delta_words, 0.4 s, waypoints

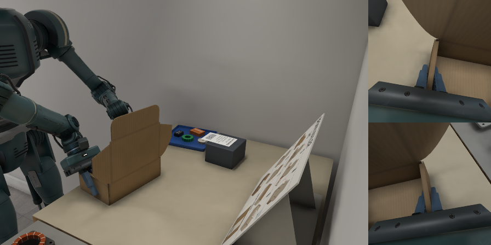R -240 530 783, 48 79 -37, -61 0 -79, 9. L -110 528 949, 52 78 -34, -62 7 -78, 12. Base. Camera 1408, 1 37 93, 100 -3 0

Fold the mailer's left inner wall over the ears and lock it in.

R left 1 down 6 near 2 tipaway 0 close 4 L right 3 down 17 away 2 tipaway 1 close 1 B500500500
